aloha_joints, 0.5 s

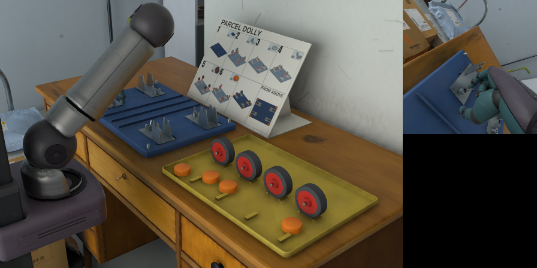R joints 9 47 67 100 -37 28 -39, 428 389 50, 25 4 -97, -17 99 0, 25, tips 15 20 124, 16 77 125, 7 43 74, -10 41 66, -22 39 59. Torso joints 524. Base. Camera -259 -977 661, 54 71 -44, 80 -60 0
[0.151, 0.823, 1.176, 1.739, -0.640, 0.489, -0.685, 0.26, 0.015, 0.020, 0.124, 0.016, 0.077, 0.125, 0.007, 0.043, 0.074, -0.010, 0.041, 0.066, -0.022, 0.039, 0.059, 0.524, 0.000, 0.000, 0.000]

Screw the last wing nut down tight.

[0.308, 0.979, 1.343, 1.725, -0.633, 0.668, -0.978, 0.26, 0.015, 0.020, 0.124, 0.014, 0.075, 0.126, 0.007, 0.043, 0.075, -0.010, 0.040, 0.065, -0.021, 0.039, 0.059, 0.524, 0.000, 0.000, 0.000]
